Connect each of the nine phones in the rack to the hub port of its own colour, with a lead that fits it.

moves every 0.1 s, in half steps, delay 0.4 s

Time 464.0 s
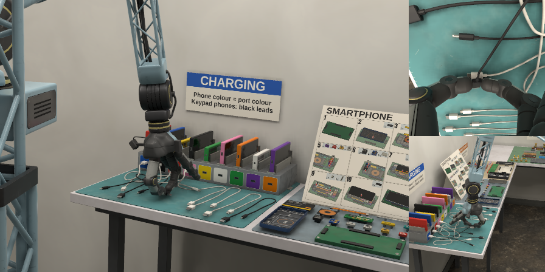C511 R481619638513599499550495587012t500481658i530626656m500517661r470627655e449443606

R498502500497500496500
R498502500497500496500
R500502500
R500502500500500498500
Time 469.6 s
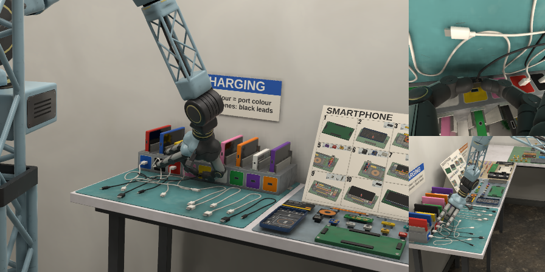C511 R505615673500584554409478535011t500482658i530626656m500516661r470627655e449458615

hold
hold
hold
hold
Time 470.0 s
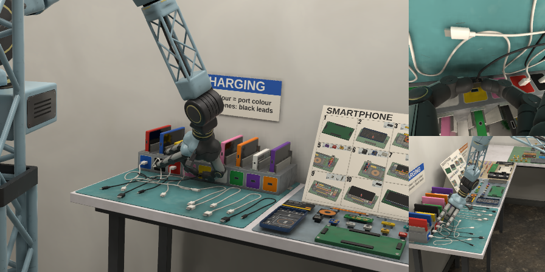C511 R505615673500584554409478535011t500482658i530626656m500516661r470627655e449458615

hold
hold
hold
R502498502
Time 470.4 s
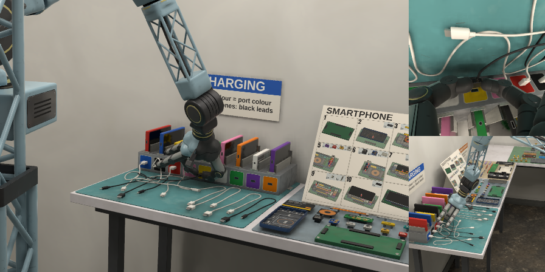C511 R505615673500584554409478535011t500482658i530626656m500516661r470627655e449458615

R503498505
R506498507
R504498507
hold
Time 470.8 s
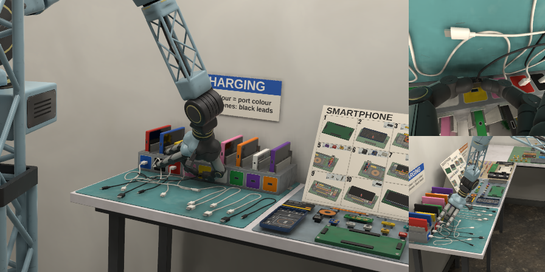C511 R505615673500584554409478535011t500482658i530626656m500516661r470627655e449458615

R500498502
hold
hold
hold
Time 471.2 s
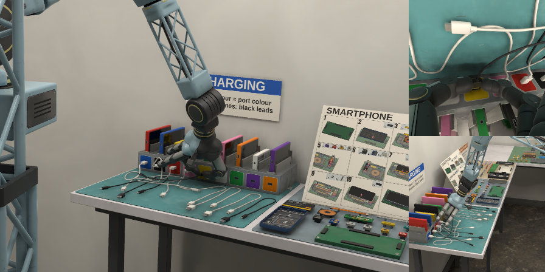C511 R506615675500584554409478535011t500482658i530626656m500516661r470627655e449459615

R500500502
R501502504
hold
R500500502
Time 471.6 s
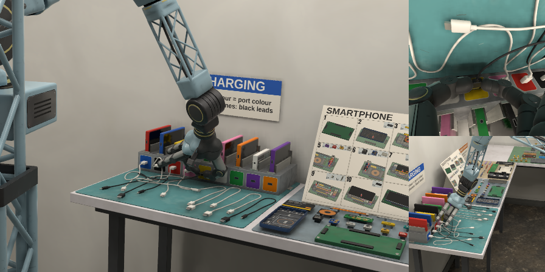C511 R506615675500584554409478535011t500482658i530626656m500516661r470627655e449459615

R500500502
R501500504
hold
R503500504
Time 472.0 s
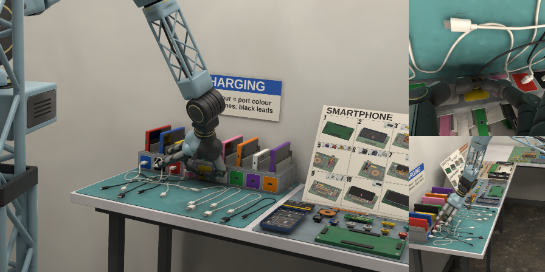C511 R506615675500584554409478535011t500482658i530626656m500516661r470627655e449459616

hold
R500500502
R500500502
R501500504
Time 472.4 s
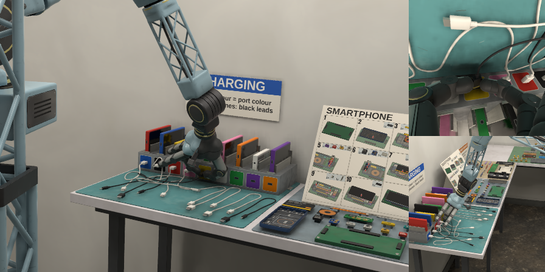C511 R506615676500584554409478535009t500482658i530626656m500515660r470627655e449459616

hold
R500498502
R500498502
hold
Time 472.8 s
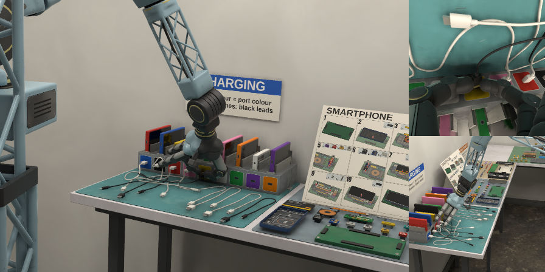C511 R507615676500584554409478535009t500482658i530626656m500515660r470627655e450460616

hold
hold
hold
hold
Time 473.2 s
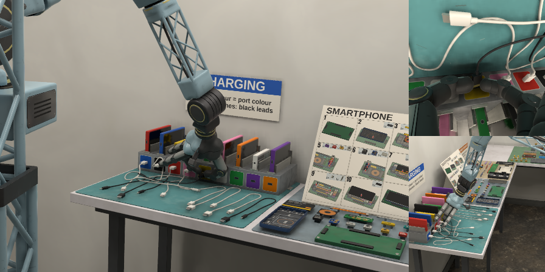C511 R507615677500584554409478535009t500482658i530626656m500515660r470627655e449460616

hold
Rt500502499i500498502m500496498r500497502
Rt500506497i500495505m500490495r500494505
Rt500510494i500491507m500484491r500493506
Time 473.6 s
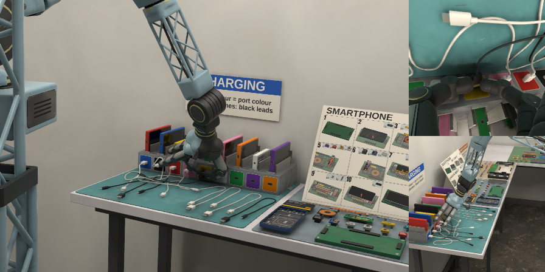C511 R507615677500584554409478535009t500482658i530626656m500515660r470627655e449460616

Rt500513492i500491507m500480488r500493506
R502500498t500514491i500492506m500479487r500493506
R501500496i500492506r500492506
R499500494t500514492i500492505m500480488r500492506
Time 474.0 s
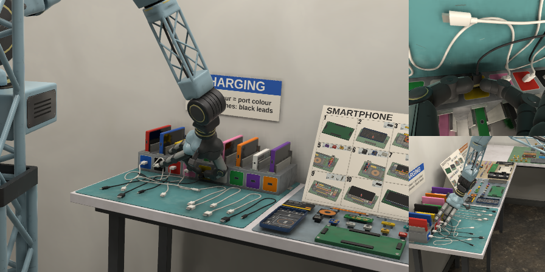C511 R507615677500584554409478534009t500482658i530621660m500514660r470624657e450460616

R496500493t500513492i500492505m500481489r500492506
R494498489i500492505m500482490r500492506
R493496485t500512493i500492505r500492505
R492496483t500509495i500492505m500487494r500492505
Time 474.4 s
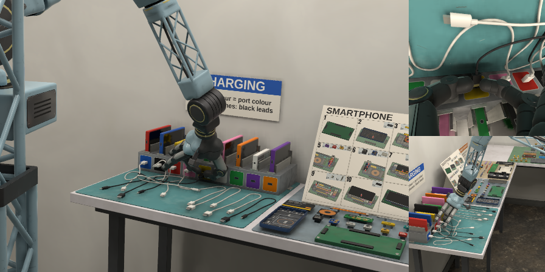C511 R506615676499584554409478534009t500482659i530612667m500514660r470620661e450459616

R492496483t500506497i500493504m500492497r500492505
R493496487i500496502r500492505
R496496491t500505497r500492505
R497498495m500492496r500491504
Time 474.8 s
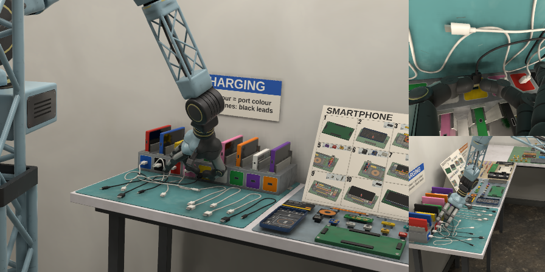C511 R505614673500584554409478535009t500482659i530601674m500514660r470609668e449457615

Rm500493496r500493503
Rr500496502
Ri500500499r500501500
Ri500501499
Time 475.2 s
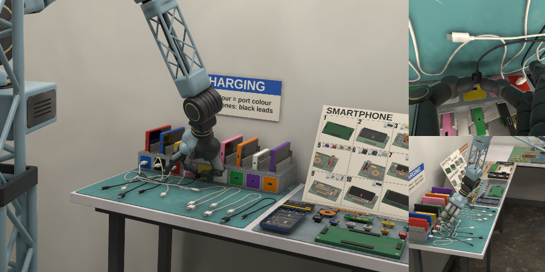C511 R504613671500584554409478535009t500483659i530597676m500515661r470600674e449456615

R497494496
R494482491
R486472482498502502500
R476468472499508504500t500504498i500501499r500501499
R468472464495522507500
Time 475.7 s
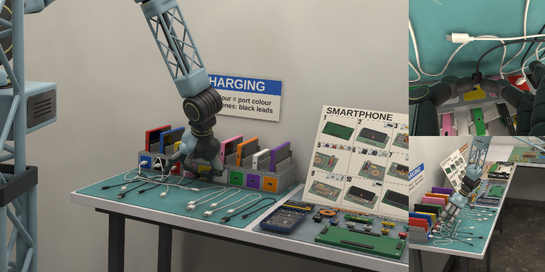C511 R504613671500584554409478535009t500483659i530597675m500515661r470598675e448456614

R461478461492538512500
R460482464491550516500t500505497
R460488464492556518500i500499501m500491496r500499501
R460492466492558520500t500506497i500498502m500490495r500498501
